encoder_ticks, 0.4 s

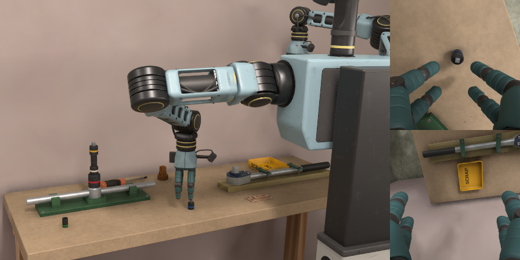R joints 123 30 -111 72 -62 96 128, 539 -183 366, 0 0 -100, 0 100 0, 112, tips 19 -66 131, 19 66 131, -19 66 131, -19 -66 131. L joints 58 92 -88 133 69 -67 21, 302 333 53, 0 0 -100, -91 41 0, 37, tips 19 27 131, 19 -26 131, -19 -26 131, -19 26 131. Torso joints 782. Base. Camera -997 817 568, 91 -36 -23, -36 -93 3
3452,2388,789,2865,1341,3146,3507,112,19,-66,131,19,66,131,-19,66,131,-19,-66,131,2704,3095,1043,3560,2833,1284,2287,37,19,27,131,19,-26,131,-19,-26,131,-19,26,131,782,0,0,2048

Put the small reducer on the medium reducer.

3451,2388,789,2865,1341,3146,3507,112,19,-66,131,19,66,131,-19,66,131,-19,-66,131,2670,3068,1017,3532,2781,1328,2313,25,19,23,131,19,-21,130,-19,-22,131,-19,22,131,782,0,0,2048
